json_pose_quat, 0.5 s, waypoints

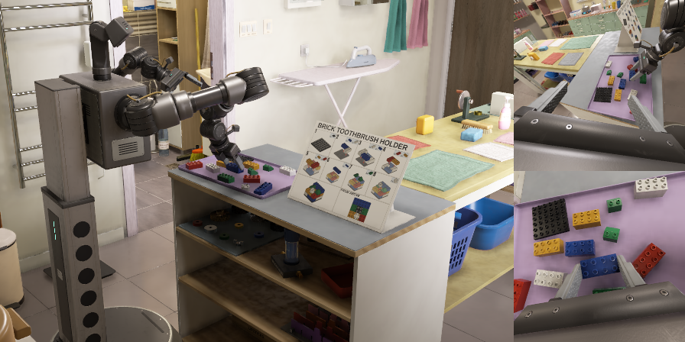R 509 -134 53, 55 15 -82, 26 -97 0, 62. L 505 166 291, 49 -75 -44, -85 -32 -42, 110. Base. Camera -842 -2090 870, 56 75 -33, 80 -60 0
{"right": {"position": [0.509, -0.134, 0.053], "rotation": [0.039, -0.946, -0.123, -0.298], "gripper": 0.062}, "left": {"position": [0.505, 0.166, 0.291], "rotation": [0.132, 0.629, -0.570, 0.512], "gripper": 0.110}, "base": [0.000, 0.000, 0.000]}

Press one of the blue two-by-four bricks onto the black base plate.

{"right": {"position": [0.622, 0.000, 0.061], "rotation": [0.042, -0.945, -0.132, -0.296], "gripper": 0.050}, "left": {"position": [0.506, 0.166, 0.291]}}
